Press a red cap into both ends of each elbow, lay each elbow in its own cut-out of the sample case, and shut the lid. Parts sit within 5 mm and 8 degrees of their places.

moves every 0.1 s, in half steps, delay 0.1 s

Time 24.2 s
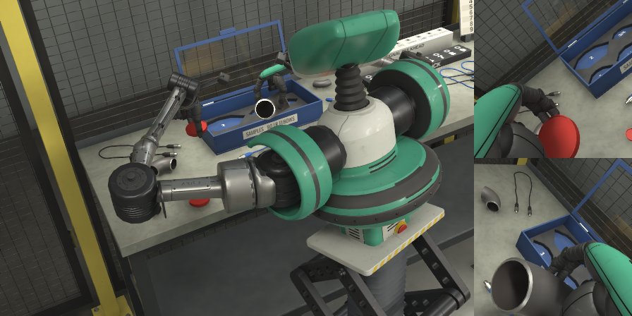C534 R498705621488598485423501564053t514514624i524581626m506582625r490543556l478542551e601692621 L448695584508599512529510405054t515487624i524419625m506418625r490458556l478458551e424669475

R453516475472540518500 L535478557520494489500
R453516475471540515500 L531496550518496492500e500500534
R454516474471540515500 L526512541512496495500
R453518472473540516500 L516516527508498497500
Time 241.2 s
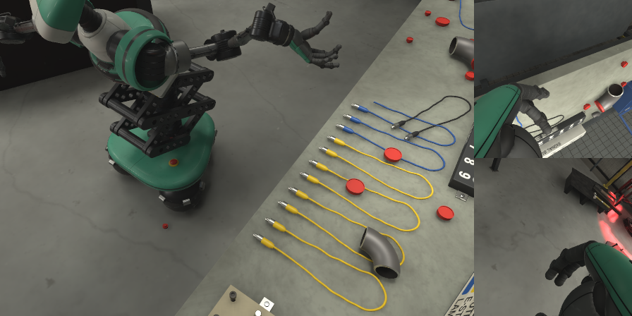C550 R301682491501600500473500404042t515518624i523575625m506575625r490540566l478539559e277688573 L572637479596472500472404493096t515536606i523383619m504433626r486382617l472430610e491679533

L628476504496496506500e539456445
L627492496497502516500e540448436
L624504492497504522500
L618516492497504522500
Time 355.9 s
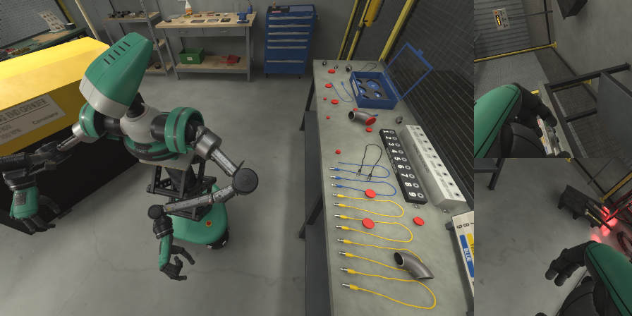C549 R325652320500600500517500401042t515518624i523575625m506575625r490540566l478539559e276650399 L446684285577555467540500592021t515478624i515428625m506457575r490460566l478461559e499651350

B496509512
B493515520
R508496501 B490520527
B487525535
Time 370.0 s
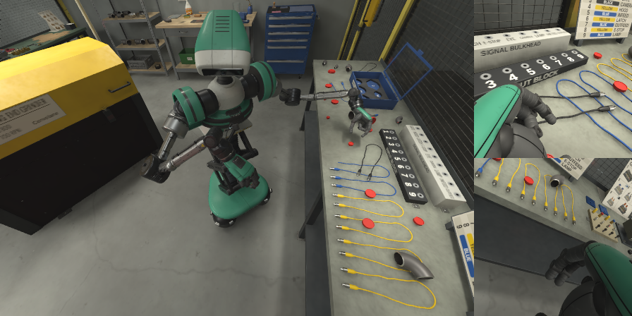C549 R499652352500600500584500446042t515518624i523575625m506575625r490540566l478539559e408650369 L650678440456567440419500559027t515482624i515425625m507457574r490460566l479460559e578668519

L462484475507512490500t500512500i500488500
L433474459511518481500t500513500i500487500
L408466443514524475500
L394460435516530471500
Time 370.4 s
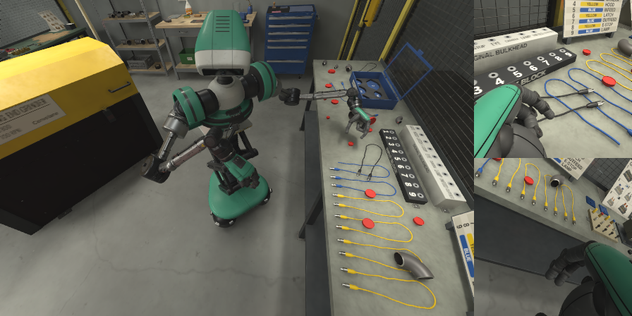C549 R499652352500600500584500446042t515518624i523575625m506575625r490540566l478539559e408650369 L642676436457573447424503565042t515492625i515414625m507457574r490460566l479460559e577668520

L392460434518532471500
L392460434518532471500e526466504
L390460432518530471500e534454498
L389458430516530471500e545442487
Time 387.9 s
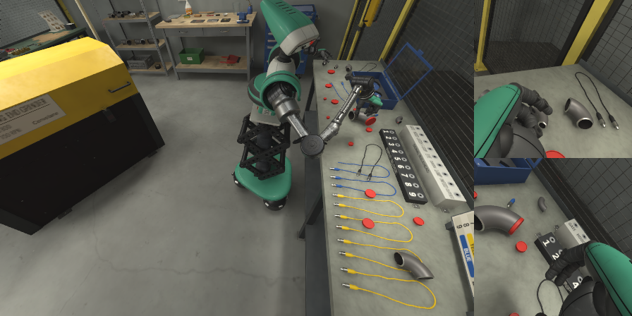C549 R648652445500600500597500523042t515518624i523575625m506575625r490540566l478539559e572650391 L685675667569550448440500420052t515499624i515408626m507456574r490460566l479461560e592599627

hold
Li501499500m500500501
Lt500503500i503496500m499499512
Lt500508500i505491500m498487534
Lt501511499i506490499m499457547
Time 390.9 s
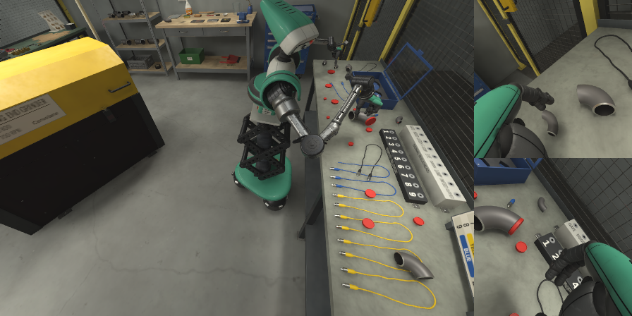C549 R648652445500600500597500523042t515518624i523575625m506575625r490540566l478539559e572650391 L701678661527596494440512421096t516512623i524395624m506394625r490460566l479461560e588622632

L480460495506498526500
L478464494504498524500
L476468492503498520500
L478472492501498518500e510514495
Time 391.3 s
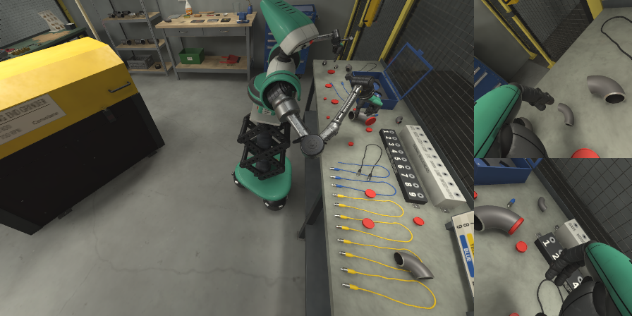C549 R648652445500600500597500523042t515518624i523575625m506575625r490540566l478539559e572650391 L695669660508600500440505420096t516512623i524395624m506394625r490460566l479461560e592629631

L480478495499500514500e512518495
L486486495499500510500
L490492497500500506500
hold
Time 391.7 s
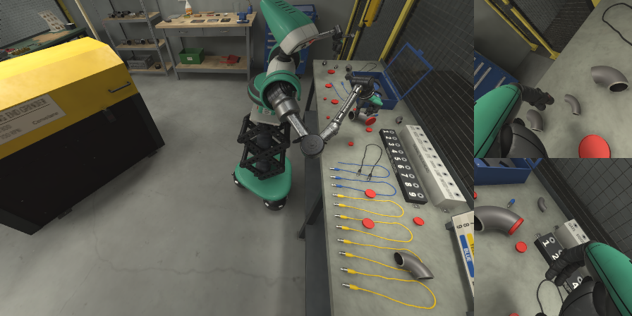C549 R648652445500600500597500523042t515518624i523575625m506575625r490540566l478539559e572650391 L692665659501600500440500420096t516512623i524395624m506394625r490460566l479461560e593631630

hold
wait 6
L500502500t499497501i500502501m500501500
L500514500t499489501i500509501m500506500
L500532500t500484501i500514501m500512500
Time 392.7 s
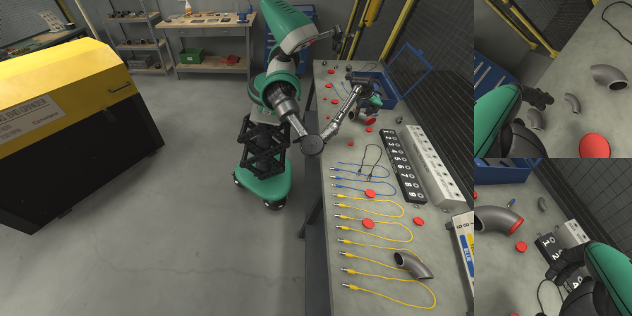C549 R648652445500600500597500523042t515518624i523575625m506575625r490540566l478539559e572650391 L692666659500600500440500420096t515511623i524396625m506394625r490460566l479461560e593631630

L502556498i500512500m500512500
L504576498t500496500i500503500m500511500
L504582498t500498500i500502500m500505500
L502578498m500503500
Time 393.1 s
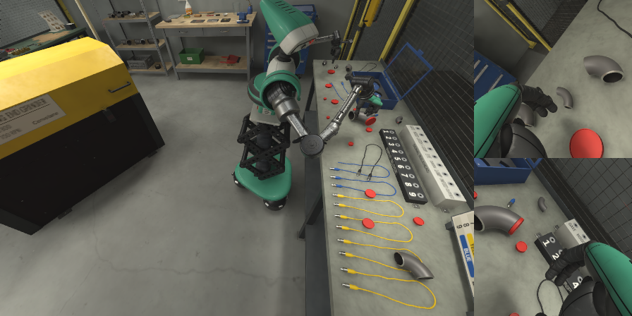C549 R648652445500600500597500523042t515518624i523575625m506575625r490540566l478539559e572650391 L693679659500600500440500420074t515497624i524408626m506409625r490460566l479461560e592634630

L500568498
L500556500502500500500
L500546500
L500538500
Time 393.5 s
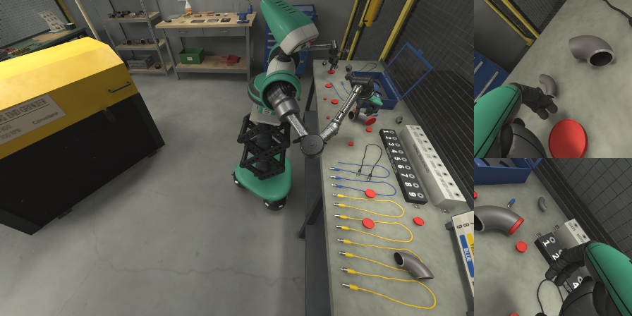C549 R648652445500600500597500523042t515518624i523575625m506575625r490540566l478539559e572650391 L693692658500600500440500420071t515496624i523410626m506410625r490460566l479461560e593638629

L500528500
L500518500
hold
hold
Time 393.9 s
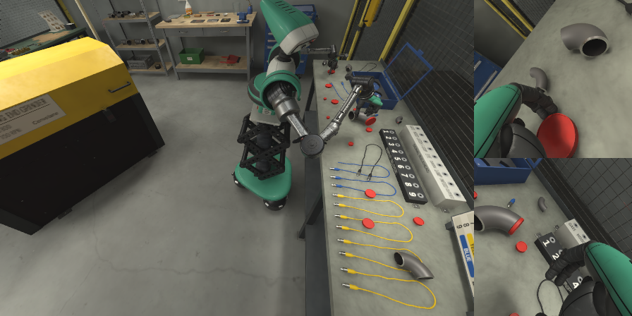C549 R648652445500600500597500523042t515518624i523575625m506575625r490540566l478539559e572650391 L693698659500600500440500420071t515496624i523410626m506410625r490460566l479461560e593641628

R509504513500494500500t500497500i500503500m500503500 L498496500t500497500i500502500m500503500
R520508529500488500500t500492500i500509500m500508500 L498492500t500495500i500504500m500505500
R535514549500480500500t500487500i500514500m500513500 L500492500t500495500i500504500m500505500
R548518563500472500500t500488500m500511500 Lt500495500i500504500m500505500
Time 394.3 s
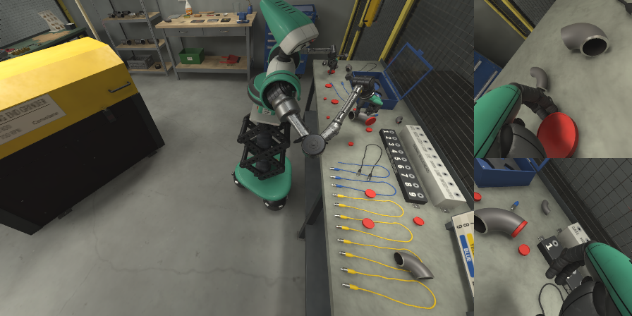C549 R651653449500600500596500529052t515513624i524581625m506581625r490540566l478539559e577651395 L692697658500600500440500420064t515492624i523413626m506414625r490460566l479461560e593640629

R553522574500468500500m500507500 L500498500t500495500i500504500m500505500
R555522578500468498500i500502500 Lt500495500i500504500m500505500
R555522578500468498500 Lt500501500i500504500m501500500
R555524576500466498500 Li500505500m500499500
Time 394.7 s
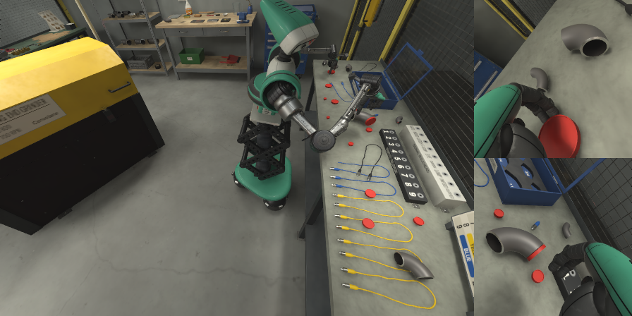C549 R661657463499600500588501547071t515504624i524589625m506590625r490540566l478539559e587653403 L693697658500600500440500420057t515489624i523417626m506418625r490460566l479461560e593640629

R555524576500466498500 Lt500496500i500501500m500502500
R555522576500468498500 L500496500t500489499i500502499m500505499r500500498l500499498
R553522576502468498500 L500486500t501483499i500504500m500508499r500500497l500500497
R551522572502470498500 L500470500i499506500l501500497
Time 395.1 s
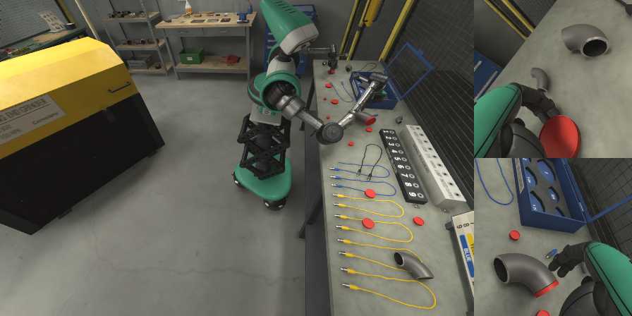C549 R674663481499600499572501570071t515503624i524590625m506590625r490540566l478539559e602653419 L693696658500600500440500420055t515488624i524418625m506418625r490460565l479461559e593640629

R540516555500476498500 L498450498t501485499i499508500m500509499r500500497l501500497
R526510536500484498500 L497432492500504500500m500509498r500500497
R513504517 L492426471500510500500l500500498
R504502504502498498500 L490428445500520500500r500500497l500500498
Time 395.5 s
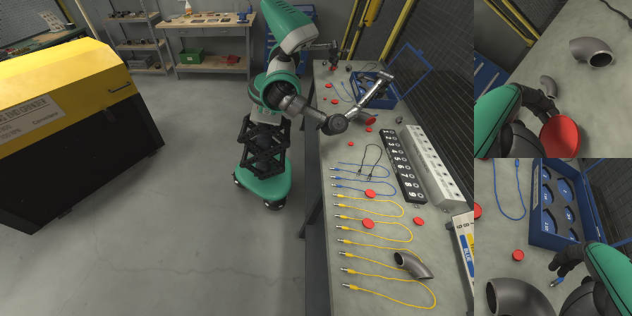C549 R682667491499600500560501580071t515503624i524590625m506590625r490540566l478539559e607651428 L692685657500600500439500421054t515487625i524418626m506419625r490460561l479461555e591632631

L488444411500530500500e478358504
R498500498500500498500 L482460386498538500500r500499497l500499498e474378494
L476472380498540500500e470416492
L474474380498542502500e474442492
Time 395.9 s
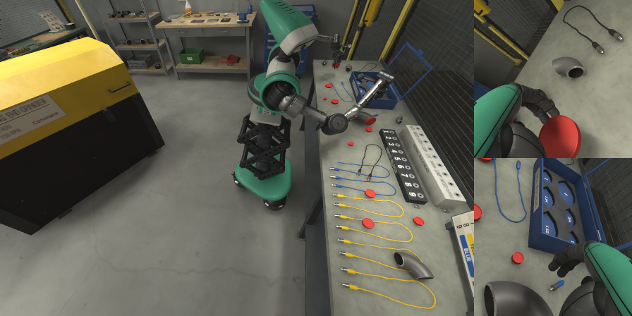C549 R682667491500600500559500581071t515503624i524590625m506590625r490540566l478539559e607652427 L689675637500600501422501437054t516488625i524419626m506419625r491460558l479460553e585607631

L474476378498544502500t500484498r499499499l500499499e478460494
L476476376498544502500e482476497
L479474374498544500500e488484497
L479476374498544500500r500499499l500499499
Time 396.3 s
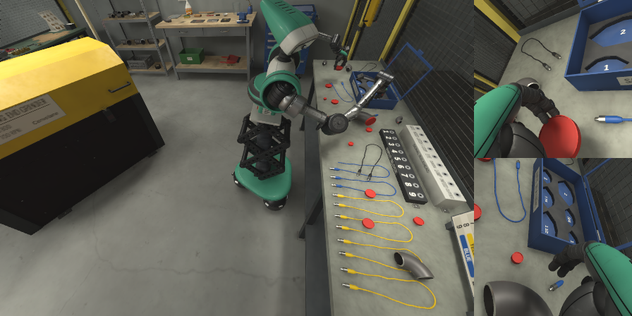C549 R682667492500600500559500581071t515503624i524590625m506590625r490540566l478539559e607652427 L683670611500600501407500464054t515488625i524419626m506419625r490459557l478459552e581600630

L479474374498544500500
R500498500 L479474374498544502500
L478474376498544502500e522528504
L478474376498544500500e530532502
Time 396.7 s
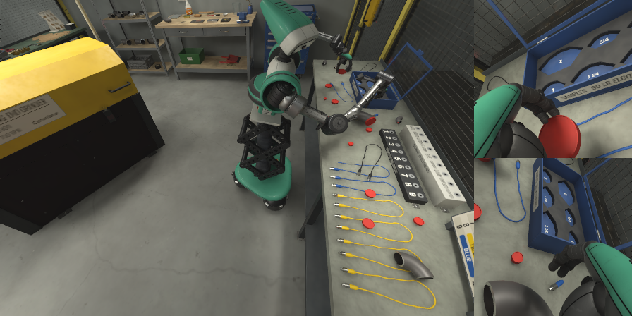C549 R682667491500600500559500580071t515503624i524590625m506590625r490540566l478539559e607652427 L678664585500600501400500496054t515487625i524419626m506419625r490458556l478458551e584603630

L478476378498542500500e538518495
L478474380500542500500e541476481
L478474378500542500500e543438463
L479472374498542500500e543428453
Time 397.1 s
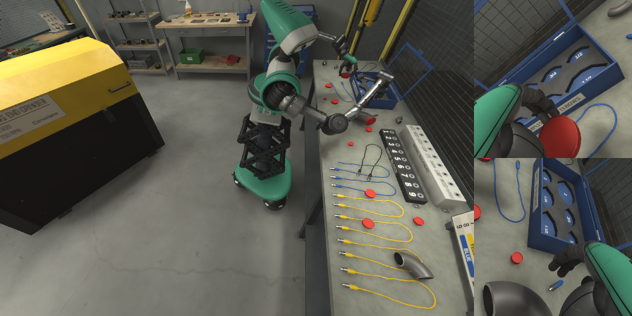C549 R682667492500600500559500581071t515503624i524590625m506590625r490540566l478539559e607652427 L673659560500600502404499527054t515487625i524419626m506419625r490458556l478458551e592598626

L479474374496542500500
L480474380496542500500
L484480407498534500500
L490484435498522500500
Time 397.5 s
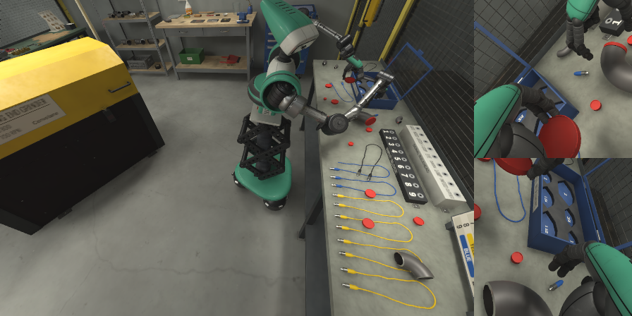C549 R682667491500600500559500580071t515503624i524590625m506590625r490540566l478539559e607652427 L669655537500600501414499551054t515487625i524419626m506419625r490458556l478458551e600588617

L494490466496512500500
hold
hold
hold
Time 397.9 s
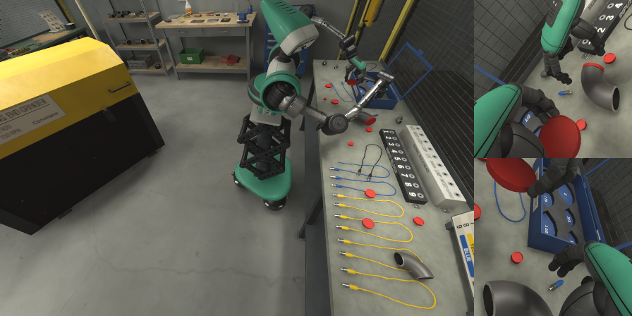C549 R682667491500600500559500580071t515503624i524590625m506590625r490540566l478539559e607652427 L667653528500600500420499560054t515487625i524419626m506419625r490458556l478458551e603585613

hold
hold
R502512500 Lt502484498m500507499r500499500
R504528502
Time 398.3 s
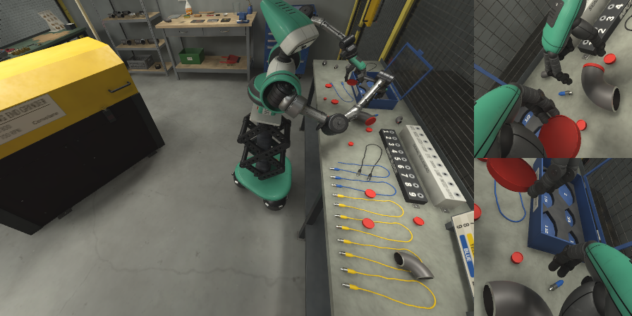C549 R683668491500600500559500580071t515503624i524590625m506590625r490540566l478539559e607652427 L667653528500600500420500560054t515487625i524419626m506419625r490458556l478458551e603585613

R504546504
R504558504
R504556502
R502550502
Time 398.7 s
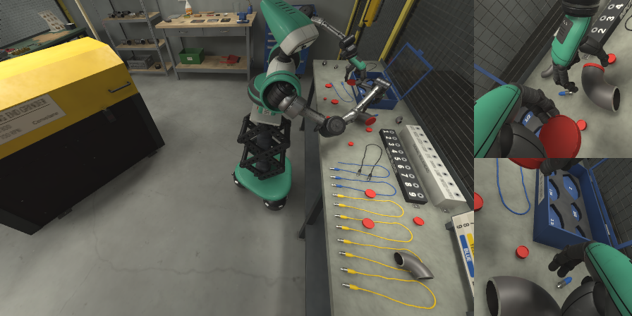C549 R683677492500600500559500580071t515503624i524590625m506590625r490540566l478539559e605655428 L667653528500600500420500560054t516487625i524419626m506419625r490457556l478458551e603585613

R500542502
R500540500
R500536500
R500534500
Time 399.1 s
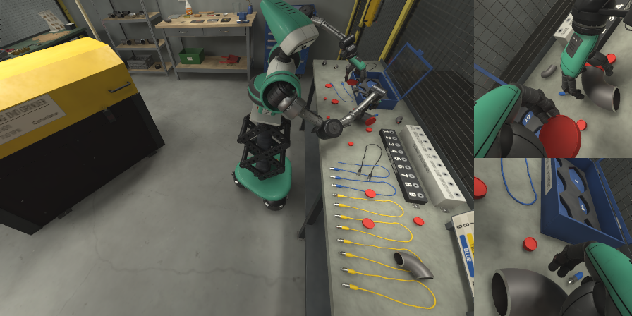C549 R684687492500600500559500581071t515503624i524590625m506590625r490540566l478539559e603659428 L667653528500600500420500560054t516487625i524419626m506419625r490457556l478458551e603585613

R500526500
R500518500
Lt500485498
hold
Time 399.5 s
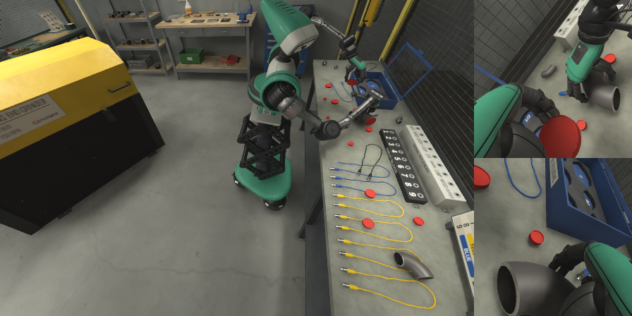C549 R684692492500600500559500581071t515503624i524590625m506590625r490540566l478539559e602662429 L667653528500600500420500560054t516487625i524419626m506419625r490457556l478458551e603585613

hold
Rt500505500i500494500m500495500
hold
Rt500505500i500494500m500495500
Rt500504500i500494500m500495500
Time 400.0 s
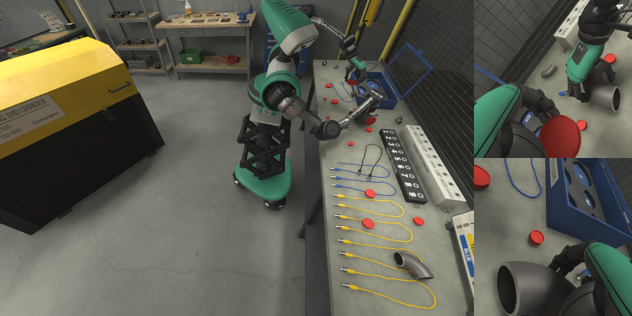C549 R684692492500600500559500581064t515507624i524585625m506586626r490540566l478539559e602662429 L667653528500600500420500560054t516487625i524419626m506419625r490457556l478458551e603585613

Rt500504500i500499500m500495500
Rt500504500m500500499
Rt500504500i500501500m500501500
Rt501500500i500499500m500499500
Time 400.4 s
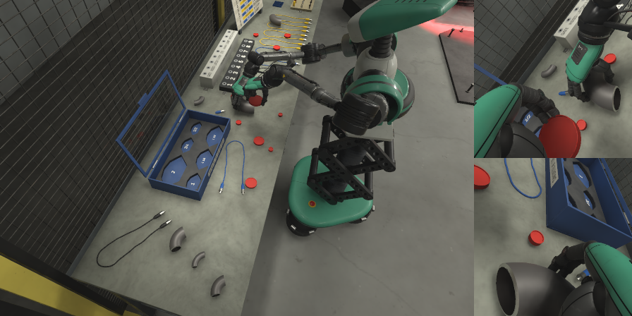C553 R508746517500600500435500424057t515511624i524583625m506584625r490540566l478539559e594716574 L523707480500600500576500435054t516487625i524419626m506419625r490457556l478458551e581639391

Rt501514499i499491500m500490499r500500499l501501499
Rt502529494i499483498m500482496r500500497l501501498
Rt503541488i498478497m500478494l501501497
Rm500480494r500500497
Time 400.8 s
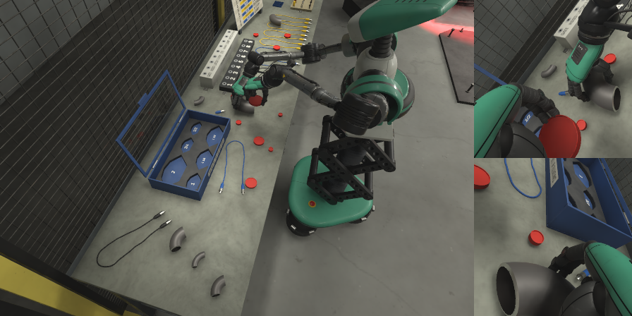C553 R508746517500600500435500424052t515514624i524581625m506582625r491540564l479540557e594716574 L523707480500600500576500435054t516487625i524419626m506419625r490457556l478458551e581639391

Rt504541487i498477496m499478494r500500497l500500498
Rm499477494l500500498
Rr500500497l500500498
hold
Rr499500497l500501498
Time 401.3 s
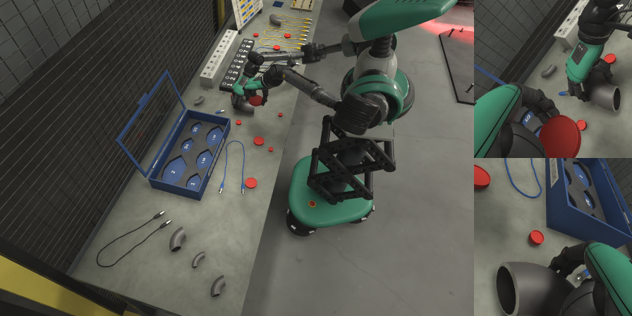C553 R509746517500600500435500424052t515515624i524581625m506582625r490540559l479540554e594716574 L523707480500600500576500435054t516487625i524419626m506419625r490457556l478458551e581639391

hold
hold
R500486500r500501498l500501498 L500494510504498500500
R500472500 L500486524508498502500
R500446500498502500500 L500478542516496502500
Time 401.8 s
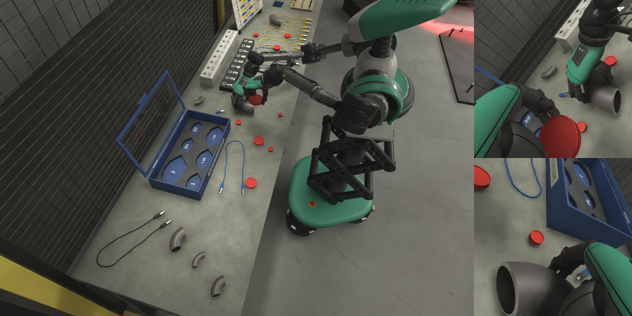C553 R508744517500600500435500424052t515514624i524581625m506581626r490541557l478541551e594715575 L522706482500600503576502435054t516487625i524419626m506419625r490457556l478458551e581639392

R502430500498504496500r500502499 L500472554522494502500
R506422502492512490500 L500468562524492502500
R508432504488520482500 L498468564526492502500
R508454508482530474500e492482504 L500476562524494502500
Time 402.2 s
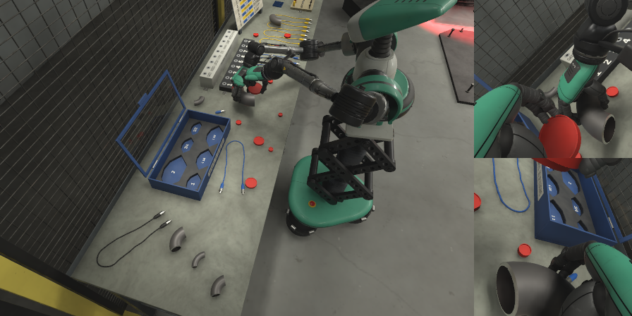C553 R509732517505600496431501428052t515514625i524581625m506581626r490543556l478542551e592711575 L522700494499599517579511440054t516487625i524419626m506419625r490457556l478458551e579636395

R510474508480534468500e498490504 L500486560522494502500
R510484512478536468500e504502506 L498500552518494502500e478498526
R512488510478538468500e508508506 L498512542514496502500t499485498e470516516
R512494510478538468500 L500516528e472522508
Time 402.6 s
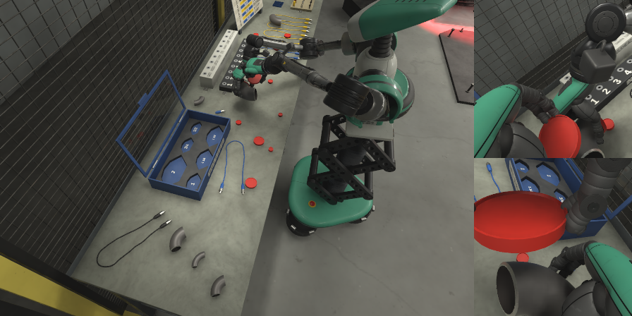C553 R512727518523594477416508447052t515514624i524581625m505581626r490543556l478542551e591710576 L522699506497595531582520446054t516487625i524419626m506419625r490457556l478458551e576633402

R514492510478536468500 L500512514506500500500e482518502
R514492512480536466500 L500506504e490514498
R516492510480536466500 L502502500e496506498
R516494510478536468500
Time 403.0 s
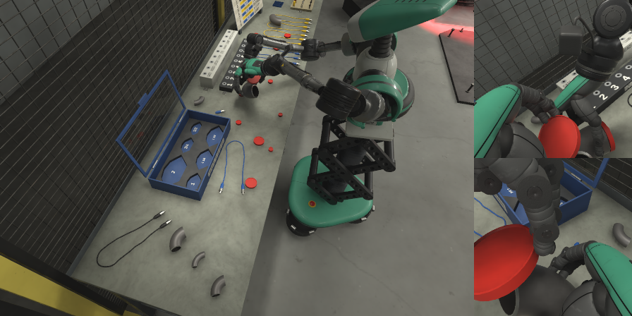C553 R516726519536580452407525472052t514515624i524581625m505582626r490543556l478542551e594713577 L521701510497594534582522447054t514487624i524419626m506419625r490457556l478458551e572637403

R516494510478538468500
R516494510478538466500 Lt502485498i499507499
R516494510478536468500
R518494510478536468500
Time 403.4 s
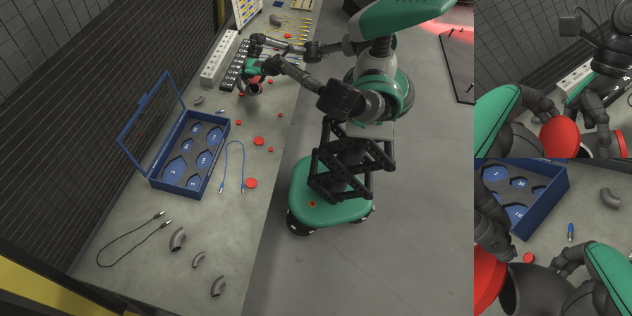C553 R519725521536561429410544492052t514515624i524581625m505582626r490543556l478542551e599718580 L521701509497594534582522447054t515487624i523419625m506419625r490457556l478458551e572637403

R518494510478536468500
R518494510478536468500
R518496508480534468500
R514496506484526476500
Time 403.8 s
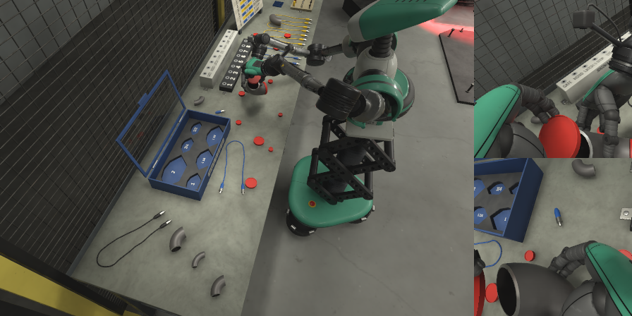C553 R522723522526541412423564507052t513515624i524581625m505582626r490543556l478542551e605723581 L521701509497594534582522447054t515487624i523419625m506419625r490457556l478458551e572637403

R510496504488518484500
R506496502494508492500t507541487
hold
hold
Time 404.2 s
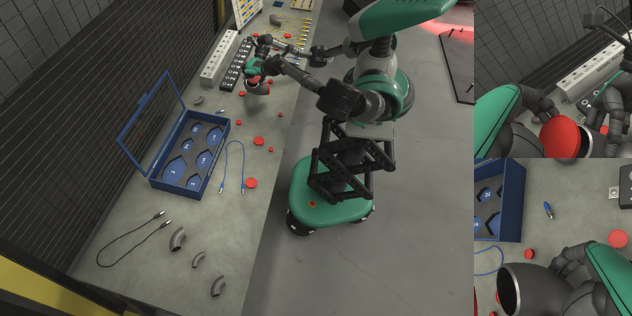C553 R523723522521534409429569509052t514515624i524581625m505582626r490543556l478542551e607725582 L521701509497594534582522447054t515487624i523419625m506419625r490457556l478458551e572637403

hold
L500502502498500502500
L500508506
L500516510496498500500
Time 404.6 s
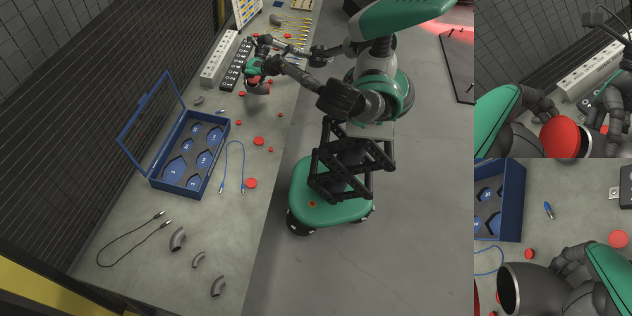C553 R523723522522534409429569509052t514515624i524581625m505582626r490543556l478542551e607725582 L521702510496594533582522446054t515487624i523419625m506419625r490457556l478458551e571637404

L498520512494498500500e482510516
L498518510494500502500e482516510
L500512506e486516504
L502504502
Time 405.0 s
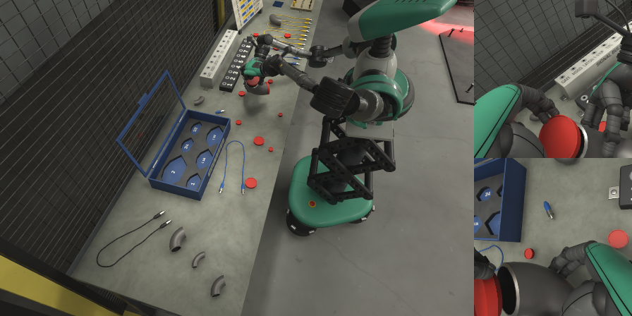C553 R523723522522534409429569509052t514515624i524581625m505582626r490543556l478542551e607725582 L520706512496595530582521446054t515487624i523419625m506419625r490457556l478458551e568639406

hold
hold
hold
L500502502
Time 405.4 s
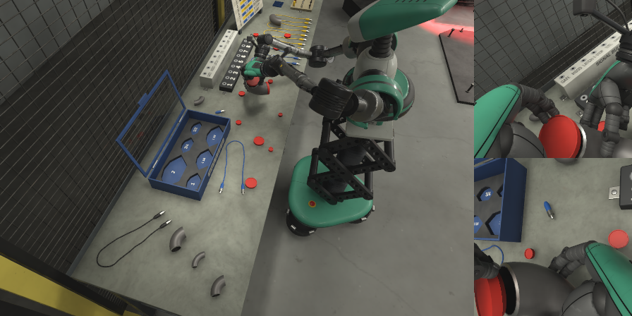C553 R523723522522534409428569509052t514515624i524581625m505582626r490543556l478542551e607725582 L521706512495595530582521446054t515487624i523419625m506419625r490457556l478458551e567640406

L500506502
L502508502500500498500
L502508502e490516498
L500508504e488522496
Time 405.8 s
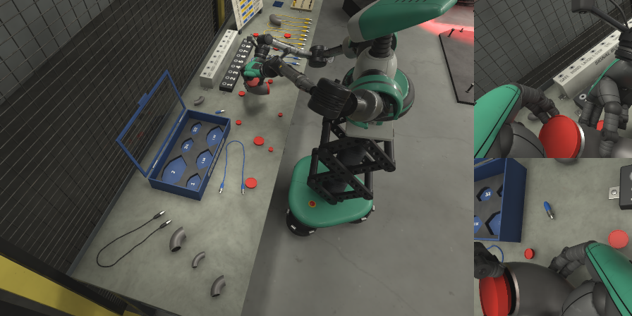C553 R523723522522534409428569509052t514515624i524581625m505582626r490543556l478542551e607725582 L521708512496595530582520446054t515487624i523419625m506419625r490457556l478458551e567640407

L500508502e490518496
L500506502e494510498
L502502502
Rt507541487i497476495m501477493
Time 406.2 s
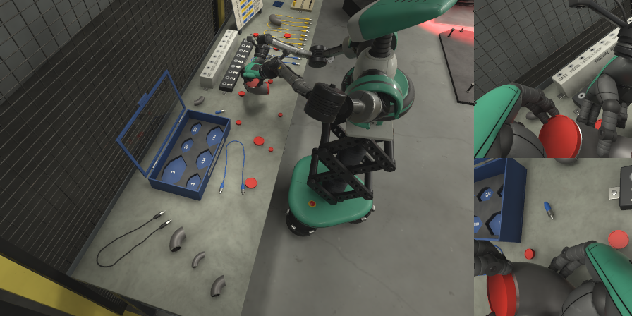C553 R523723522522534409429569509052t514515624i524581625m505582626r490543556l478542551e607725582 L520710513496595530582520446054t515487624i523419625m506419625r490457556l478458551e565644406

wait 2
Lt502476496i499512499m500512498
L502502500t503467492i499517498m500517496
L502508502t503466492
L502516504t503466491i498518497m500518495
